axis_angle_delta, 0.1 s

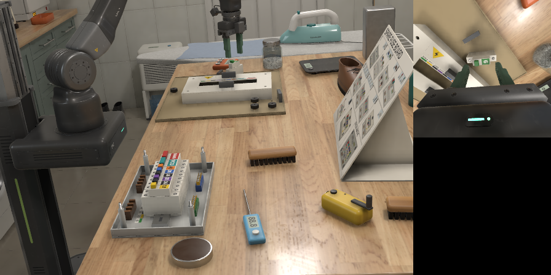R 528 429 971, -1 0 -100, 60 80 0, 57. Base. Camera 652 -1546 1460, -12 92 -38, 99 9 -10

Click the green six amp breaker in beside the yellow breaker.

position: 0.0 0.0 0.0; rotation: 0.17 -0.95 -0.26 0.3
base: 0.0 0.0 0.0
